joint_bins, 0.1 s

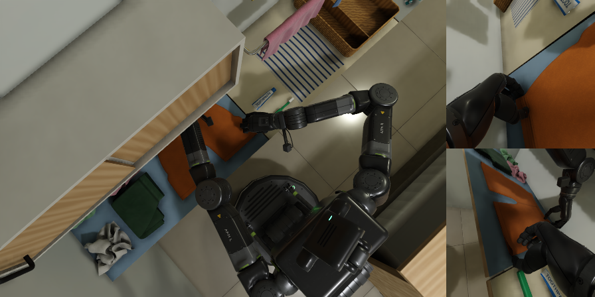R joints 66 59 -69 126 -123 52 -157, 447 -137 17, 9 9 -99, 70 70 12, 33, tips 15 24 123, 21 71 125, 4 73 125, -12 70 122, -28 72 109. L joints 90 -11 -68 16 84 -59 -59, 701 -57 18, 20 13 -97, -26 96 8, 32, tips 15 -26 124, 20 -73 125, 4 -73 125, -12 -70 122, -28 -72 109. Torso joints 187. Base. Camera 373 100 1179, 9 -8 -99, -68 -73 0

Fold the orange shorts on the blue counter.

129 127 128 127 129 130 128 18 128 133 126 128 125 127 128 126 127 128 127 128 128 127 128 128 129 128 129 128 128 128 20 128 123 126 128 131 127 128 130 128 128 130 128 128 130 128 128 128 128 128
